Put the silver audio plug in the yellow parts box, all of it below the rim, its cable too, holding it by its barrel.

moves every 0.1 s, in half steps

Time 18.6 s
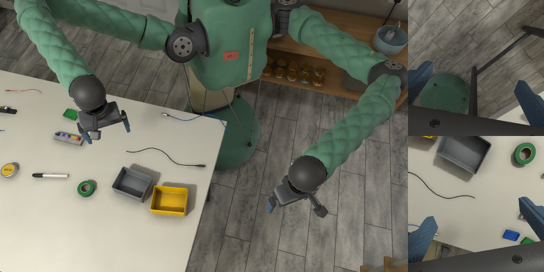C561 R425723374500600500407500463110e355671479 L563740326500600500407500463110e647702420

R500496504 L500496504
R500496504
L502494502
L502492502
Re498496484 L500490504e489498493
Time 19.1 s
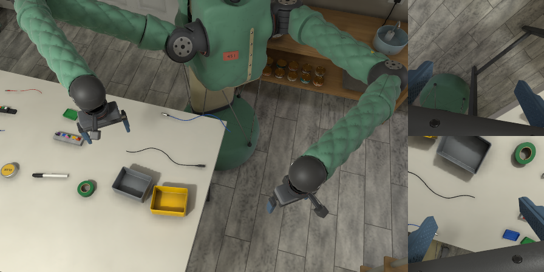C561 R425723374500600500407500463110e355671479 L563739326500600500407500463110e646701420

L500488504e489496491
Re498492482 L500484504e489492493
Re498494482 L502484502e489492493
R500498502e498490482 L502478502e489488493
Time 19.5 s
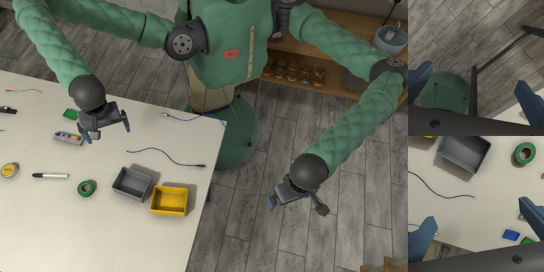C561 R425723374500600500407500463110e354669479 L563736326500600500407500463110e647699420

Re498488482 L500476502e489486491
Re496488482 L500476504e489484491
R502498504e496486482 L500474504e489482493
Re496484482 L502470504e489480493
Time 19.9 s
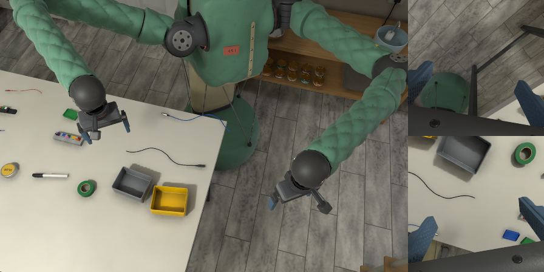C561 R425723374500600500407500463110e354666479 L563732326500600500407500463110e647694420

Re496482480 L502468502e489478491
Re496482480 L502466502e489476491
Re496480480 L500464504e489474491
Re496478480 L500462504e489472493
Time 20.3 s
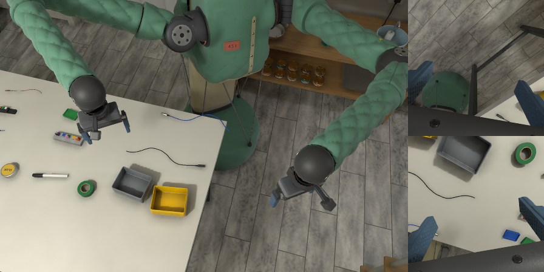C561 R425723374500600500407500463110e353661478 L563725326500600500407500463110e647688420

Re496476480 L500460504e487470491
Re496476478 L500460502e487468491
Re496474478 L500456502e487466491
Re495472476 L502456504e489464491
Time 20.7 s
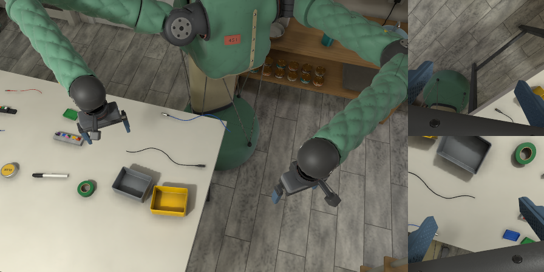C561 R425723374500600500407500463110e352654477 L563718326500600500407500463110e646679420

Re495472476 L502456504e489464493
Re497472476 L502454504e487464491
Re497474476 L500452504e487464491
Re495476474 L500450504e487464491
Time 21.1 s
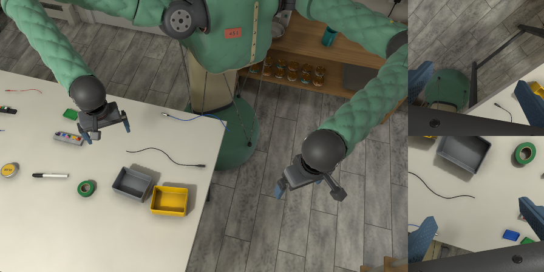C561 R425723374500600500407500463110e352647476 L563709326500600500407500463110e647671420

Re495474474 L500448502e487460491
Re495474472 L502450502e487460491
Re497474472 L502450504e487462491
Re497474472 L502448504e487462491
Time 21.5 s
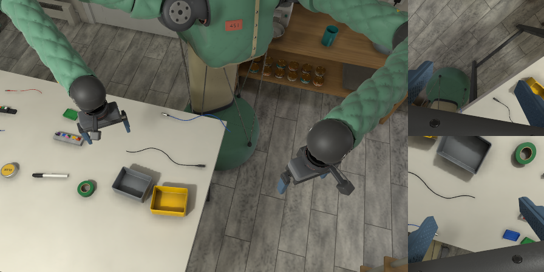C561 R425723374500600500407500463110e351640473 L563699326500600500407500463110e647661420

Re497476472 L500448504e485462492
Re497478472 L500454504e487464491
Re497478472 L500456504e487466491
Re497480470 L502458504e487468491
